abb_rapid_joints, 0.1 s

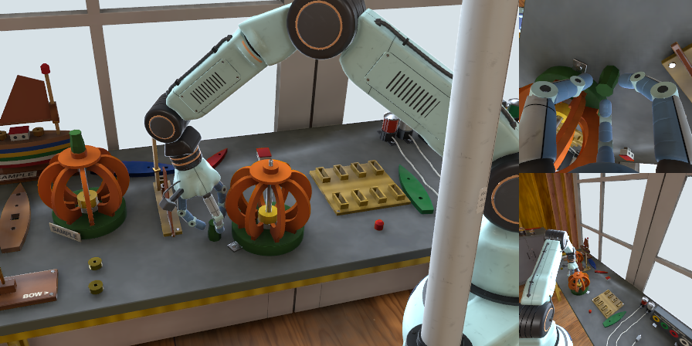R joints -36 47 82 -12 63 47, 415 285 45, -17 -25 -95, 98 -9 -15, 38, tips 0 -27 147, 24 14 147, -23 13 147. Torso joints 278. Base. Camera -351 691 737, 69 -47 -55, -55 -84 3
MoveAbsJ [-35.9,46.7,81.5,-11.6,62.9,47.1], vmax, fine, tool0;
g_MoveTo 38.5;
Set_thumb [0.0,-27.4,146.8];
Set_index [23.5,13.7,146.8];
Set_middle [-23.5,13.5,147.1];
Set_torso [278.2];
Set_base [0.0,0.0,0.0];

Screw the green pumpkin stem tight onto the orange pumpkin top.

MoveAbsJ [-35.8,48.0,81.5,-11.8,61.5,47.3], vmax, fine, tool0;
g_MoveTo 28.3;
Set_thumb [0.0,-22.4,146.8];
Set_index [18.5,10.7,146.8];
Set_middle [-19.3,11.0,147.0];
Set_base [0.1,-0.2,0.0];
